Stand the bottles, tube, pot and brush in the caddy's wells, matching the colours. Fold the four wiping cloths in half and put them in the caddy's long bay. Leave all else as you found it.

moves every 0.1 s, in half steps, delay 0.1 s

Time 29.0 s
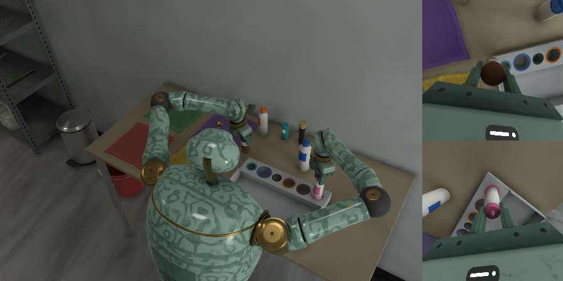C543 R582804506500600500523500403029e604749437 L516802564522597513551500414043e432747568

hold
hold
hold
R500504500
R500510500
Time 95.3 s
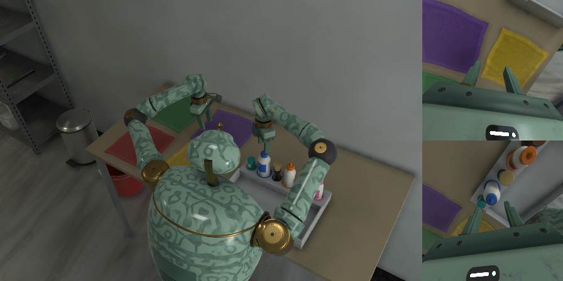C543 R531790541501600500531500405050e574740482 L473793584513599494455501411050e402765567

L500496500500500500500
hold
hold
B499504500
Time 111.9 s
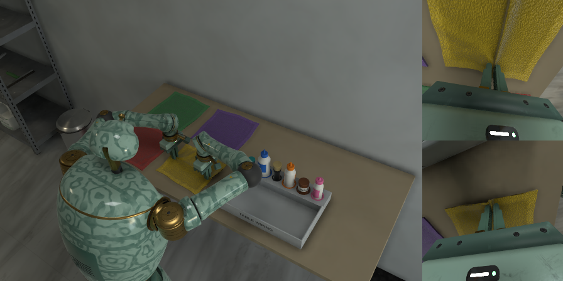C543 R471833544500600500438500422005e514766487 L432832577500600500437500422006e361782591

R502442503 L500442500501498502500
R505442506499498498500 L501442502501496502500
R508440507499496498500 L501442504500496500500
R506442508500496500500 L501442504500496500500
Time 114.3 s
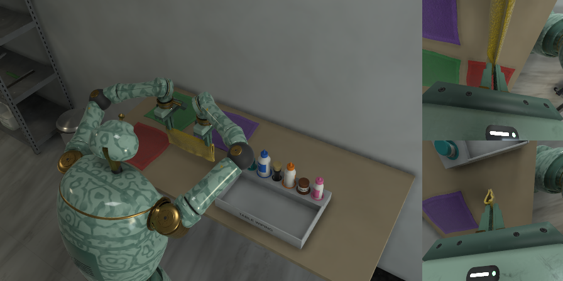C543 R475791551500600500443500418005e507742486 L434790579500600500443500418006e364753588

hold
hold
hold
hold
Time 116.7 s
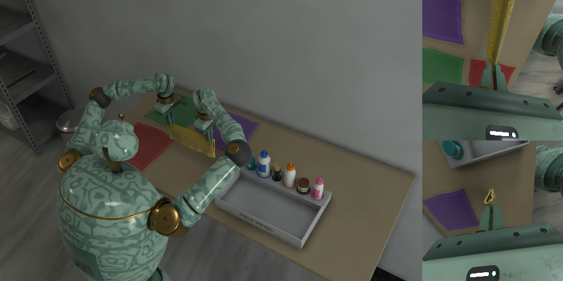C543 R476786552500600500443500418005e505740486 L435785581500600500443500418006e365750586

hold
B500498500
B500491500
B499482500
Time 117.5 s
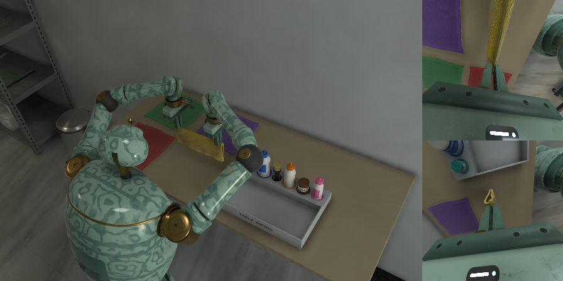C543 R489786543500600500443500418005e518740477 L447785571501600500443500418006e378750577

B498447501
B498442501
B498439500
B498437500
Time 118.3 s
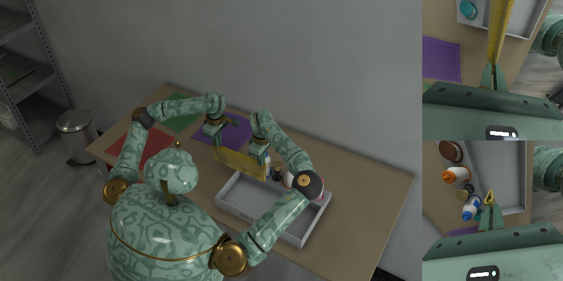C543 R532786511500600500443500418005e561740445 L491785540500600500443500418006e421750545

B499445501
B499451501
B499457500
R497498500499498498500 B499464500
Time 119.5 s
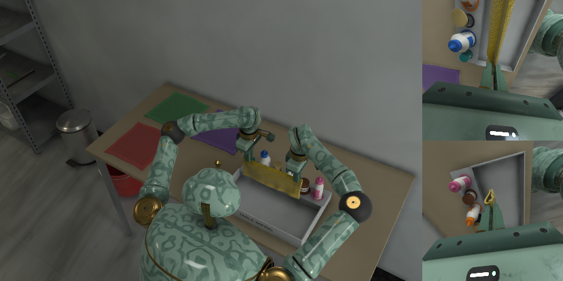C543 R557786493500600500444500417005e587740427 L516785521500600500443500418006e446750527

R499498498
hold
hold
hold
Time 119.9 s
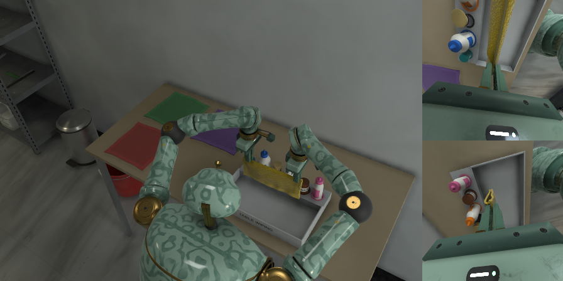C543 R557786493500600500444500417005e587740427 L516785521500600500443500418006e446750527

hold
hold
hold
hold
hold
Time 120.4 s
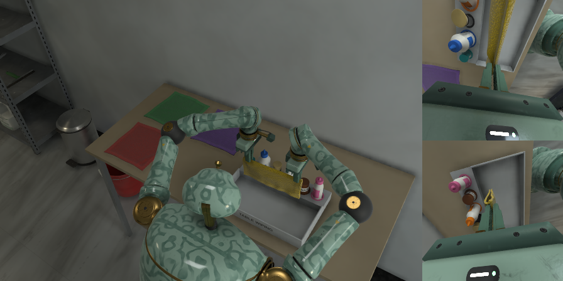C543 R557786493500600500444500417005e587740427 L516785521500600500443500418006e446750527

R493500488 L492500489
R485500476 L485500476
R477500465500500500500 L477500465
R471500457 L469500458
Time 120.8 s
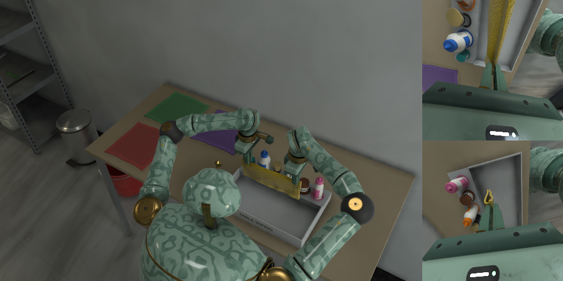C543 R555786489500600500443500418005e588740425 L513786517500600500443500418006e443749527

R469502454 L469500454
R467502452 L469500454
R467502452 L467502452
R467502452 L467502452
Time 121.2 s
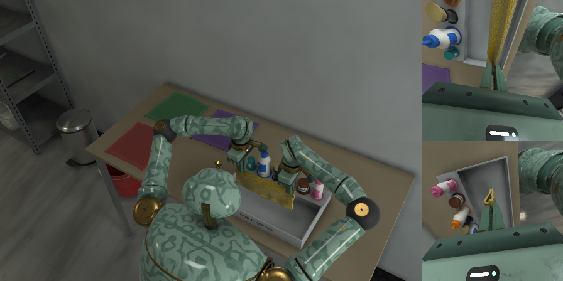C543 R548787478500600500443501418005e591740421 L506786507500600500443501418006e438747527

R467502452 L467502452
R469502454 L469500454
R469502454 L469500454
R469504454498500501500 L467504452
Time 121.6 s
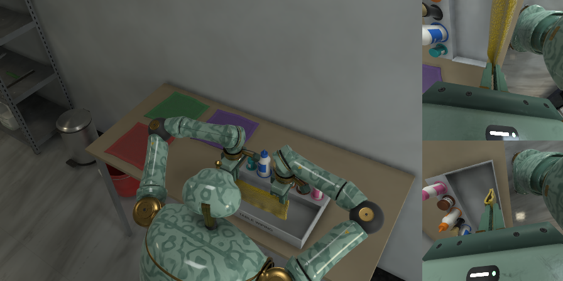C543 R542787470501600500443501418005e592740419 L500787498500600500443501418006e435745527

R470514455 L471514457e492506503
R474526462 L476526463e494518509
R482538476 L484540475498502501500e500522510
R491548487 L492550486
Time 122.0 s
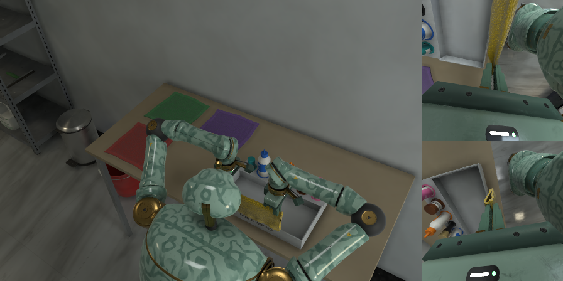C543 R535793461500600500443500418005e594743418 L494793489500600500443500418006e433747528

R499552498501500502500 L500552500500500500500
R507552510503500500500 L507550512502500499500
R517542523505500496500 L516542525505500496500
R523532535508500494500 L522532533506500495500
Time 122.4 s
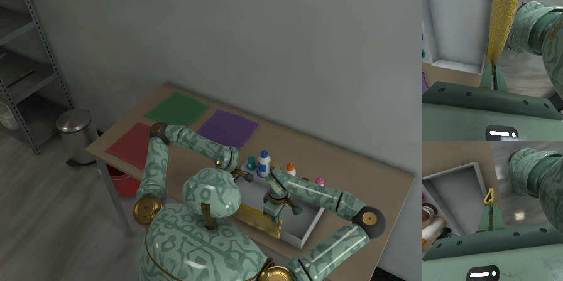C543 R537804463501600502443502418005e596749420 L496804492501600502443502418006e434755530

R527528540508500494500 L527528540508500494500
R530528540508500494500 L528528542508500494500
R530528540508500494500 L527530540509500496500
R526528536508500494500 L523528535509500496500
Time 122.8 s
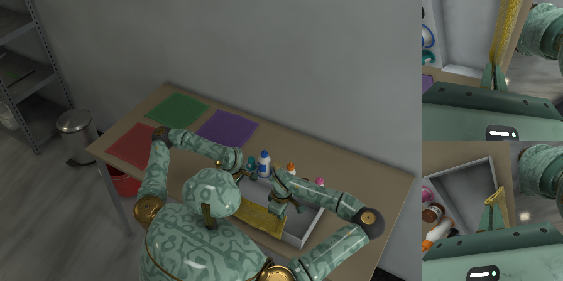C543 R543811472504600507443508418005e596752421 L502810501505600507443509418006e436761531

R515518521506500495500 L514516522
hold
hold
L499498498
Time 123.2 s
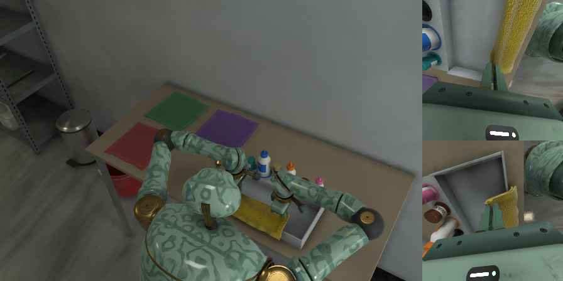C543 R545813475506599510443512418005e596753422 L504813503506599509443511419006e436763532

hold
hold
hold
L497500500
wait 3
R506508508502500499500 L505508506503500498500
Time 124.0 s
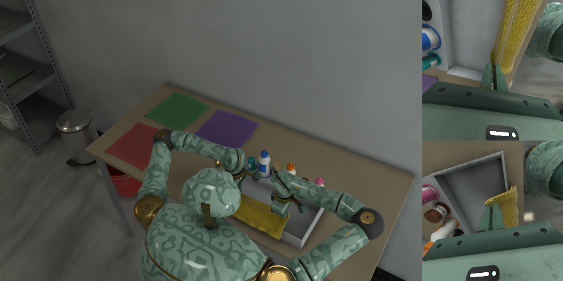C543 R545813475506599510443511418005e596753422 L504813504506599509443511419006e436764532

R512518516503500498500 L510518517505500496500
R517528523506500495500 L515526524505500496500
R519532526508500494500 L517532527506500495500
R520532527508500494500 L517534527508500497500e507538502
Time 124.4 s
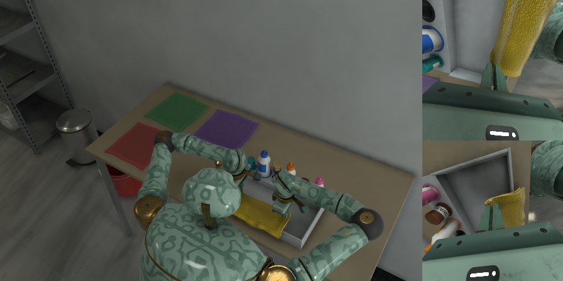C543 R548818479508599512443515419005e596756423 L506817508509599512443515419006e436769532

R521534529508500494500 L518532529508500497500
R522534531508500494500 L520532530508500494500
R521530529506500495500 L520532530508500494500
R520530530505500496500 L520532530
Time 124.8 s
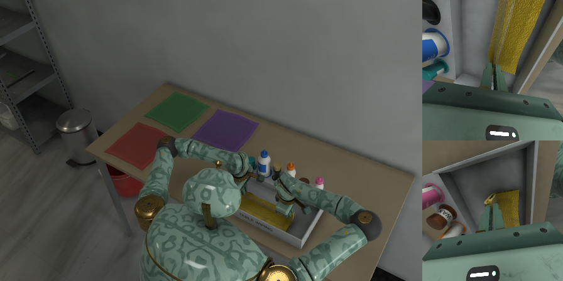C543 R553826485512598517444521420004e596761425 L511825514512598517444521420006e437777532

R522530531505500496500 L520530530503500498500
R522528531505500496500 L521528532505500496500
R521524529 L520526530
R518520524503500498500 L516520525504500499500
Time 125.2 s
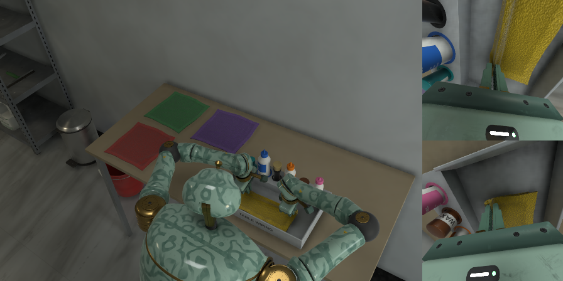C543 R557832492513597520444524420004e596765427 L516832521514597520444524420006e439783532

R513514518 L511514519
R507506510
hold
R500500497 L498500501
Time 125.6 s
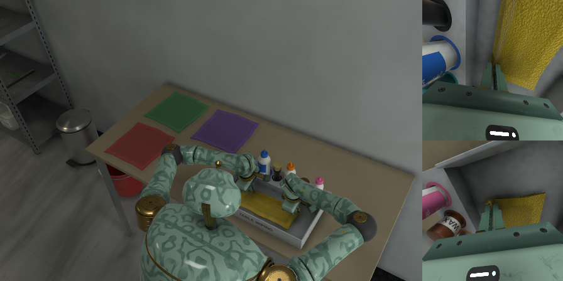C543 R559835496514597521445525421004e595766428 L518834524514597521444525421006e440784531

hold
R502500499500500497516 L500500500500500500514
R500498500 L500498500
R499496498500500500521 L500498500500498500518
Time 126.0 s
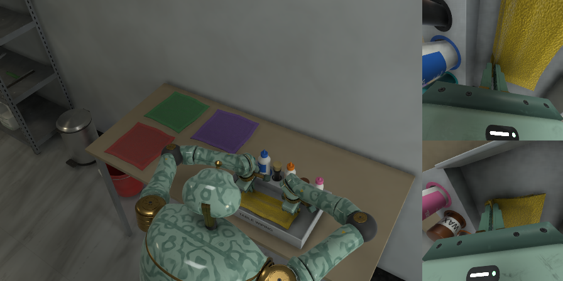C543 R560835496515597521445526421019e595766428 L518834524515597521444525421020e440784531

R499492498 L499494498
R499490498 L499490498
R500486500 L500486500
R500484500500500500503 L500484500502500499504
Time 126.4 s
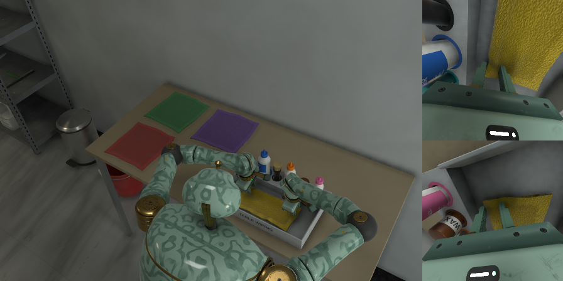C543 R560834495514597521445526421028e595765428 L518833524515597521445525420028e440783531

R499478498 L498480497
R496474495500500500503 L496474495500502500503
R494466492 L495466494
R493458490500500500505 L496460491498500501504
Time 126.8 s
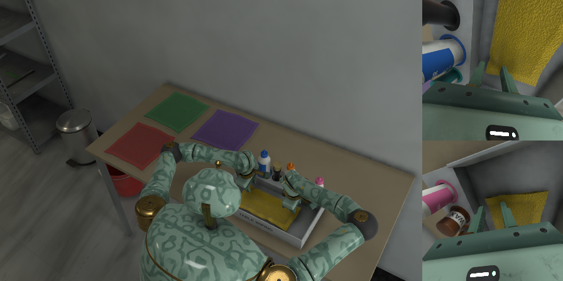C543 R559829495514597521445526421034e595762427 L518828524515597521445526421035e440779532

R491452487494500505500 L492452486494498505500
R486448481486500508505 L486446481487500509505
R482446476483500510500 L482446476484500512500
R481444474484500512503 L481448474482500513504
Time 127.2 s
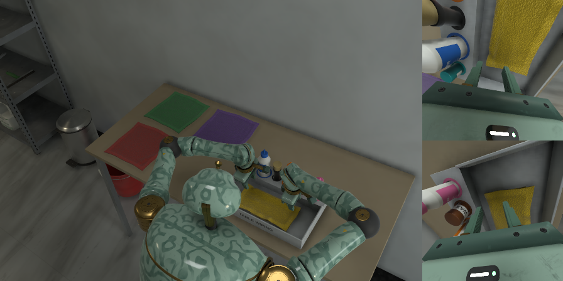C543 R557818492510598515444518419044e594755426 L515817521510598515444518419044e440770532

R484450475484500512500 L484450475484500512500
R486456478485500511503 L486456478484498509500
R488464484489500508500 L488466484488498507500
R491472487491500504500 L491474487490500507500
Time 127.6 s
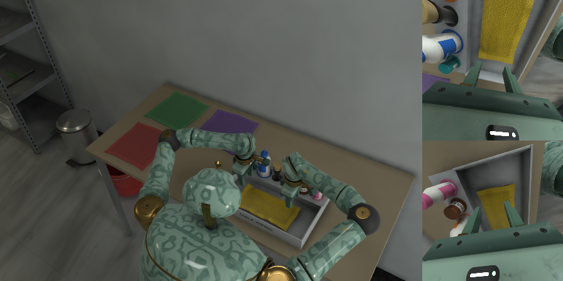C543 R553807486502600504443504418050e593750425 L512807515503600503443504418048e440762531

R494484492494500502500 L496484491
L499494496498500501503
hold
hold
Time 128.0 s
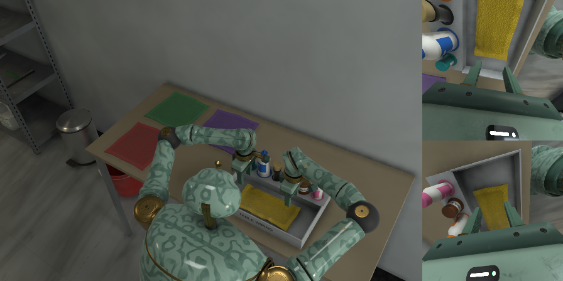C543 R552805485500600500443500418050e593749425 L511805514500600500443500418051e441760530

hold
hold
B501503500
B502513500
B504528499
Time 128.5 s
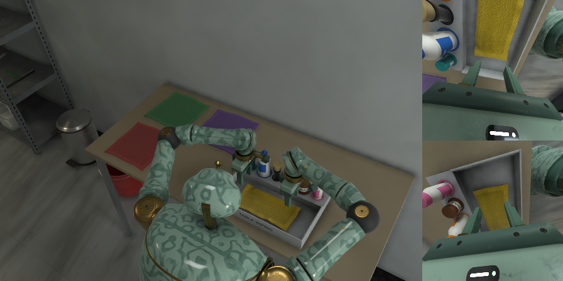C543 R552805486500600500443500418050e591749427 L511805515500600500443500418051e439760532

B506541498
B508550498
B509555499
B510558498
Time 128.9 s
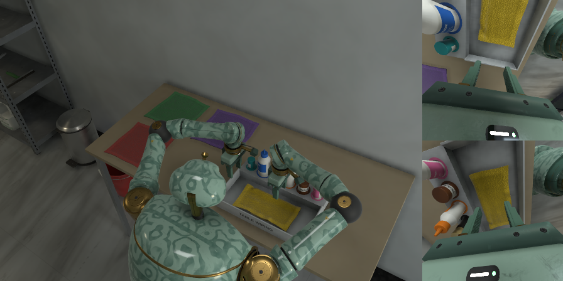C543 R538805499500600500443500418050e576749441 L497805528500600500443500418051e425760547

B509556498
B508550498
L500498497 B507541499
B505529499
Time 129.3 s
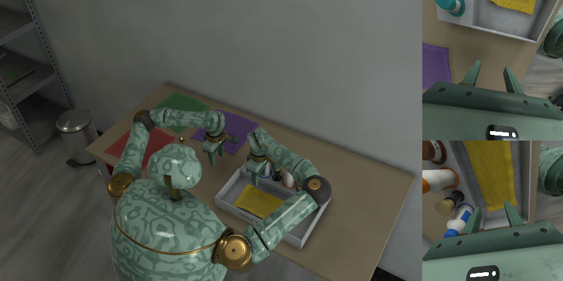C543 R521805515500600500442500418050e560749456 L480805544500600500442500418051e409760563

B502515500
B501505500
B503504500
B506510500
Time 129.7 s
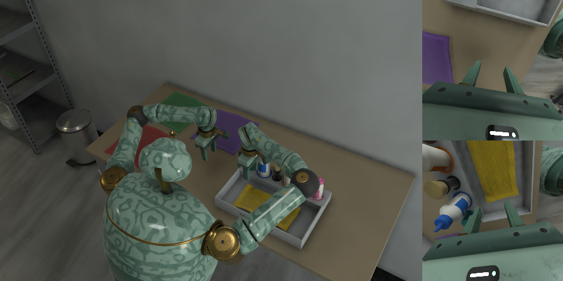C543 R517805519500600500442500418050e557749459 L476804548500600500442500418051e406760566

B509516500
B511520500
B514524500
B516528500
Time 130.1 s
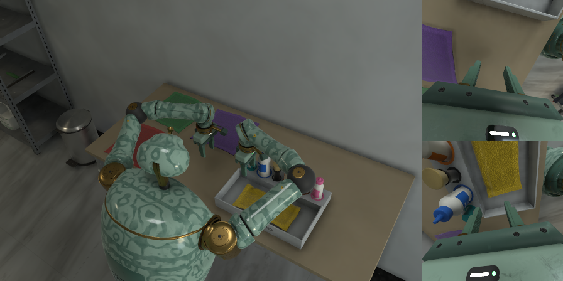C543 R513805527500600500442500418050e552749468 L472805556500600500442500418051e402760575

B517531500
B518533501
B520534501
B520535500
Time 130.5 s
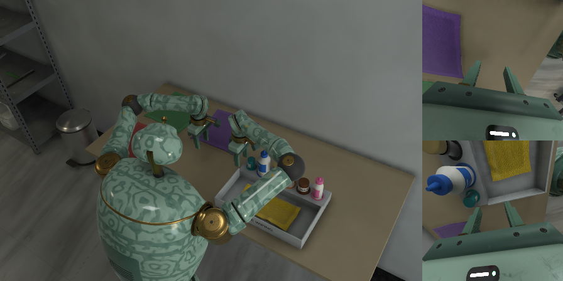C543 R506805541500600500442500418050e545749483 L465805571500600500442500418051e394760590

B519534500
B519533500
B518531500
B516529500
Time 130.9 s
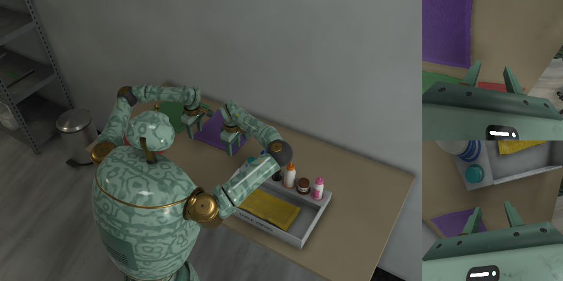C543 R499805557500600500442500418050e538749498 L458805586500600500442500418051e387760605

B514525500
B512521500
B509516500
B506511500
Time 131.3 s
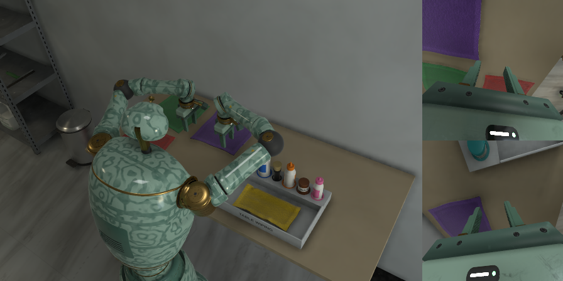C543 R494805568500600500442500418050e533749508 L452805597500600500442500418051e382760615

B504506500
hold
hold
hold
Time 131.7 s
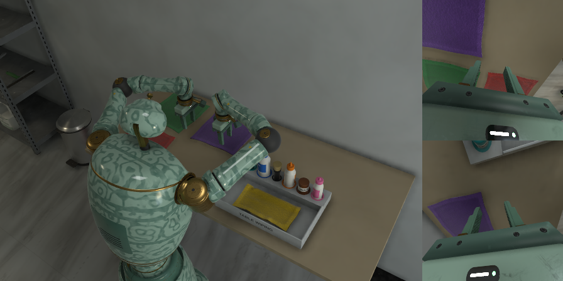C543 R493805570500600500442500418050e532749510 L451805600500600500442500418051e382760617

hold
hold
hold
R504506509 L504506509
R511512522 L511512522
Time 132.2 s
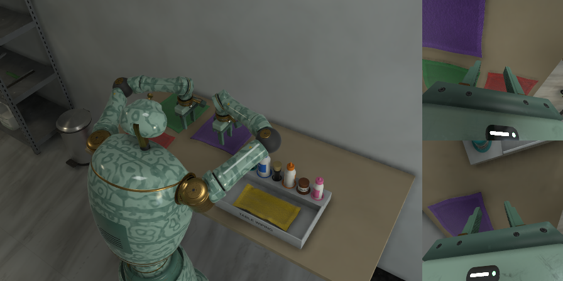C543 R493805571500600500442500418050e532750510 L452805600500600500442500418051e382760617

R518520534 L516520533
R523524542 L522524541
R529530550500498500500 L527530550
R534534560 L530536558503498500500
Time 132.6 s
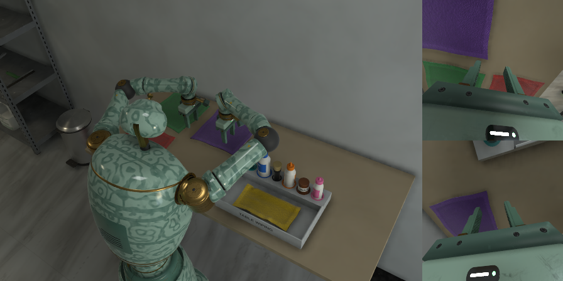C543 R497810579500600500442500418050e530753516 L456810608500600499442499418051e385766617

R537538567 L534540567
R536540570502498499500 L536540570
R538542572 L536540570
R539542570 L536542570502498499500
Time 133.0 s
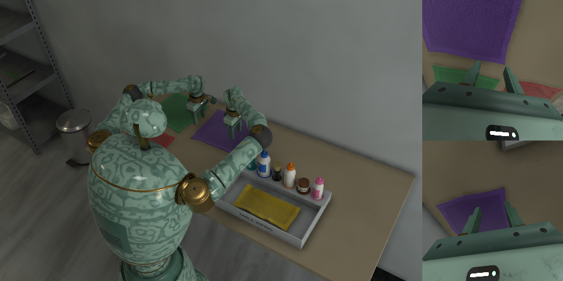C543 R505818594500600499443499418050e523759526 L464818623500600500443499418051e394773615

R534540564502498499500 L533542562
R529542553 L528542552
R518544534 L515542531
R509544516 L507542512
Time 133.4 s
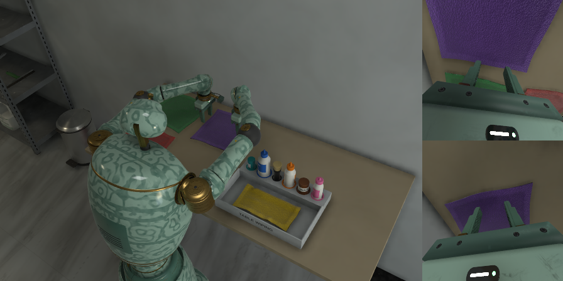C543 R512828607499600499444499417050e514768535 L471828635500600499444499417051e403779611

R504536505 L502536503
R500526500 L500524500
R499512498 L500512500
R499502498
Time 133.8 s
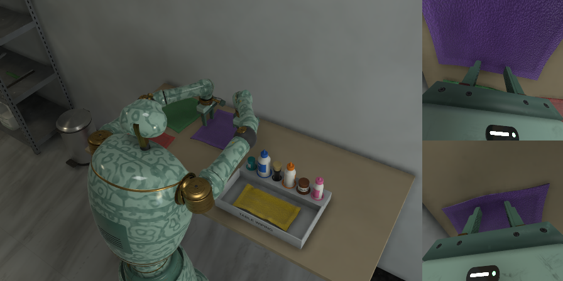C543 R513836608500600500444500417050e513771536 L471835636500600500444500417051e403783611

hold
L499498498
hold
R500502500 L499500498
R500506500 L500502497
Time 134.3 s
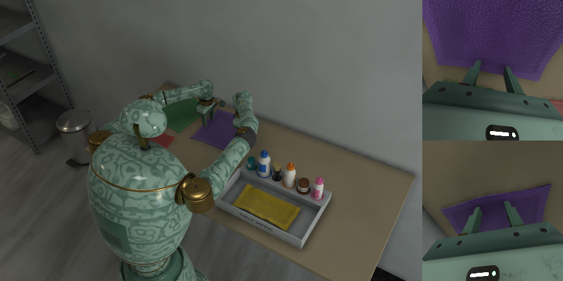C543 R513836608500600500444500417050e513772536 L472836636500600500444500417051e403783611

R500510500 L503506498
R500510500 L503506498
R500510500 L500504497
R499510498 L499504498
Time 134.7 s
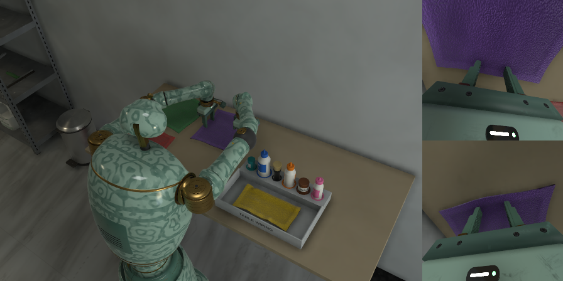C543 R513838609500600500444500417050e512773537 L472837636500600500444500417051e404784610

R499508498 L499504498
R499506498 L499504498
hold
hold
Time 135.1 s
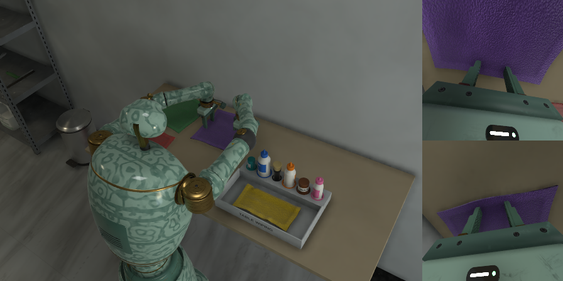C543 R513839609500600500444500417050e512774537 L472838636500600500444500417051e404784610

L500500500500500500497
hold
hold
hold
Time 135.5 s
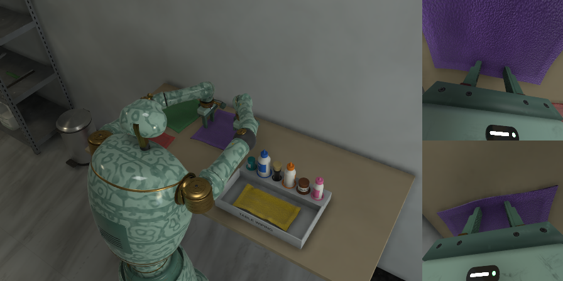C543 R513839609500600500444500417050e512774537 L472838636500600500444500417048e404784610

hold
L499500498
L499502498
L500504500500500500503
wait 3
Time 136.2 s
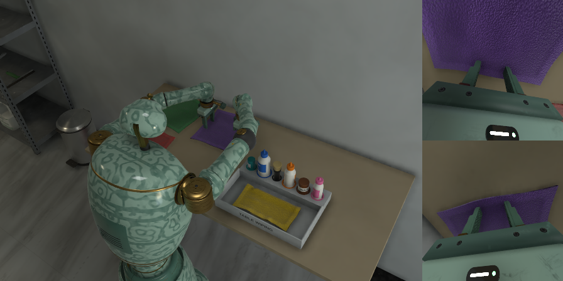C543 R513839609500600500444500417050e512774537 L472838636500600500444500417050e404784610

hold
R499502498500500500494 L499500498500500500493
hold
L500502500
hold
R500502500500500500495 L500500500500500500496
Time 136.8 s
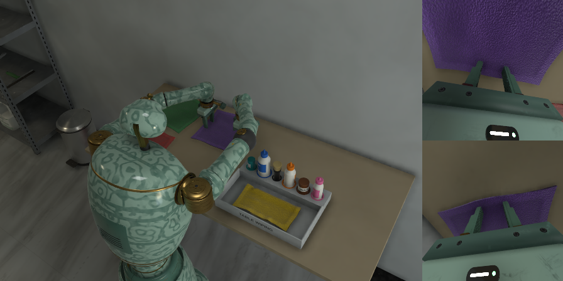C543 R513839608500600500444500417045e512774537 L472838636500600500444500417044e404785610

hold
hold
hold
R500502500500500500495 L500502500501500502495
hold
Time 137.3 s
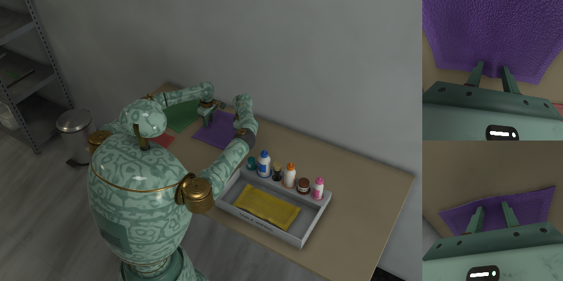C543 R513839608500600500444500417036e512774537 L472838636500600500444500417036e404784610

L500500500500500500500
hold
R500502500500500500495 L500502500500500500495
hold
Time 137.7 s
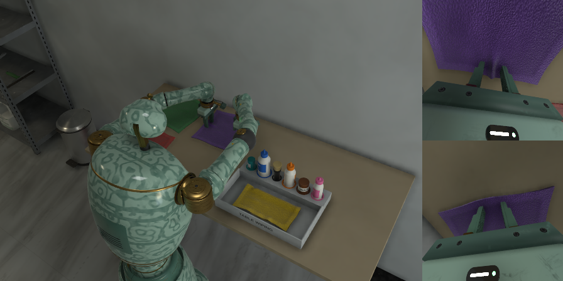C543 R513839608500600500444500417031e512774537 L472838636500600500444500417031e404784610

hold
hold
R500502500500500500495 L499502498500500500495
hold
hold
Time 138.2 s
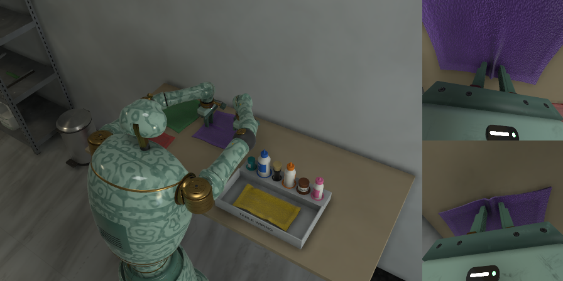C543 R513839608500600500444500417027e512774537 L472838636500600500444500417026e404784610

hold
R500502500500500500495 L500500500500500500496
hold
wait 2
R500502500502500499494 L500502500500500500494
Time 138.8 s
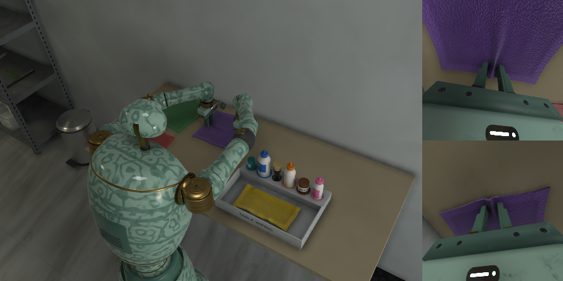C543 R513839608499600500444500417023e512774537 L472838636500600500444500417023e404784610

hold
hold
hold
R502502499500500500496 L499500498500500500496
